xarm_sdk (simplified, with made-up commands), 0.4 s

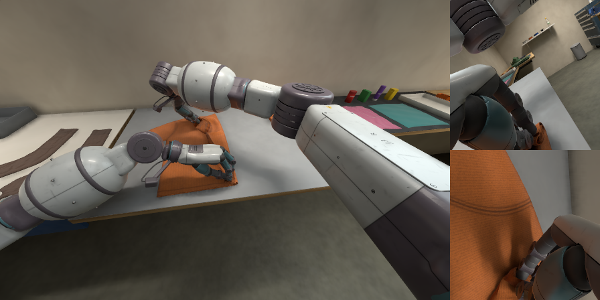R 923 35 841, 0 -64 -77, 85 40 -34, 0, tips 23 53 151, 31 70 155, 7 66 152. L 575 -59 830, 0 -50 -87, 0 87 -50, 0, tips 21 -54 151, 31 -65 154, 6 -67 154. Base. Head -8 42. Camera 263 -12 1227, 74 -11 -67, -14 -99 0
right.set_servo_cartesian([922.5, 35.1, 841.2, -156.1, 32.8, 129.0])
right.set_gripper_position(0)
right.move_thumb(22.9, 52.8, 150.8)
right.move_index(30.8, 70.5, 154.8)
right.move_middle(6.6, 66.1, 152.3)
left.set_servo_cartesian([575.2, -58.8, 830.2, -150.2, -0.1, -179.8])
left.set_gripper_position(0)
left.move_thumb(20.9, -54.0, 151.4)
left.move_index(31.4, -64.7, 153.9)
left.move_middle(6.1, -66.6, 154.0)
base.move(0.0, 0.0, 0.0)
head.move(-8.1, 42.0)

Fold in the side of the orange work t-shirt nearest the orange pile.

right.set_servo_cartesian([922.0, 33.9, 839.6, -155.5, 32.9, 129.6])
right.move_thumb(24.5, 70.0, 143.5)
right.move_index(29.3, 52.5, 147.6)
right.move_middle(6.8, 62.3, 150.3)
left.set_servo_cartesian([575.0, -58.8, 830.1, -150.1, -0.2, -179.8])
left.move_thumb(24.3, -73.2, 143.4)
left.move_index(29.1, -50.5, 147.6)
left.move_middle(6.7, -59.9, 150.5)
head.move(-8.2, 42.0)
